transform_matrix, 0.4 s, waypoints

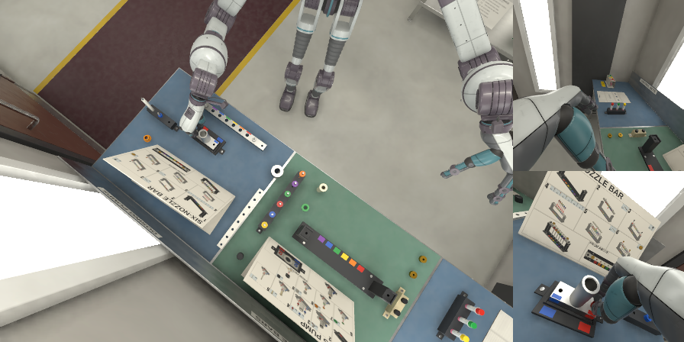R 689 -427 915, 2 -2 -100, 88 -47 3, 0, tips 22 47 153, 25 69 154, 9 56 79. L 741 485 1239, 62 -16 -77, -26 -97 0, 119, tips 21 14 152, 30 -130 154, 6 -130 154. Base. Camera 990 -75 2014, -18 -6 -98, -25 97 -1
right matrix: 0.472 0.881 0.020 0.689 0.881 -0.472 -0.020 -0.427 -0.008 0.027 -1.000 0.915; gripper: 0.000; thumb: 0.022 0.047 0.153; index: 0.025 0.069 0.154; middle: 0.009 0.056 0.079
left matrix: 0.742 -0.261 0.618 0.741 -0.203 -0.965 -0.164 0.485 0.639 -0.004 -0.769 1.239; gripper: 0.119; thumb: 0.021 0.014 0.152; index: 0.030 -0.130 0.154; middle: 0.006 -0.130 0.154
base: 0.000 0.000 0.000

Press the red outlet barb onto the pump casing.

right matrix: 0.472 0.881 0.011 0.689 0.881 -0.472 -0.018 -0.427 -0.011 0.019 -1.000 0.895; thumb: 0.022 0.056 0.150; index: 0.026 0.060 0.152; middle: 0.009 0.055 0.079
left matrix: 0.741 -0.268 0.616 0.743 -0.208 -0.963 -0.169 0.484 0.639 -0.003 -0.769 1.239; thumb: 0.021 0.014 0.151
